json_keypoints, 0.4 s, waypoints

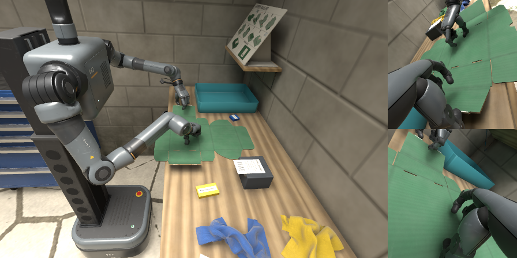R 502 56 12, 12 16 -98, 53 82 20, 34, tips 17 12 110, 27 80 112, 6 44 75, -13 40 67. L 447 314 51, 4 -6 -100, -53 84 -8, 33, tips 17 -13 109, 27 -80 112, 6 -44 75, -13 -40 67. Base. Camera 434 -744 662, 8 80 -59, 100 -6 5
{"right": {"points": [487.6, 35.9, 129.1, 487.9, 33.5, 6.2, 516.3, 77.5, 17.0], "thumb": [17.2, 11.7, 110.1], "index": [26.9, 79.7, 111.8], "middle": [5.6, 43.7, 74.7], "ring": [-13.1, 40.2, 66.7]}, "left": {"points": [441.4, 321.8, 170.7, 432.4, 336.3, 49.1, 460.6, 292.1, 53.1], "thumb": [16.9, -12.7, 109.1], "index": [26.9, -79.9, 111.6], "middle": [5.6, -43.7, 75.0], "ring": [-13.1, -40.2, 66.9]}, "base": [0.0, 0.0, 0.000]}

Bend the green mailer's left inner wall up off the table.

{"right": {"points": [487.0, 35.2, 115.8, 486.7, 33.9, -7.2, 515.9, 78.7, 4.4], "thumb": [20.1, 10.1, 113.1], "index": [27.6, 79.8, 111.8], "ring": [-13.0, 40.2, 65.9]}, "left": {"points": [438.5, 286.0, 185.3, 433.5, 293.8, 64.3, 448.3, 261.4, 66.9], "thumb": [22.5, -18.7, 108.7], "index": [26.9, -80.4, 111.7], "middle": [5.6, -44.2, 75.0], "ring": [-13.1, -40.2, 66.6]}}
